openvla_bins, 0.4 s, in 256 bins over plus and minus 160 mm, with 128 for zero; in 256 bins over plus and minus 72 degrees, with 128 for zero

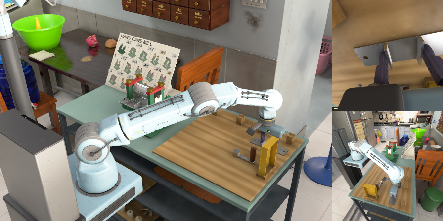R 408 126 1566, 2 86 51, 76 32 -56, 51. Base. Camera 955, -3 -86 -52

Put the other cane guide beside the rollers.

93 97 132 127 101 112 148 128 128 128
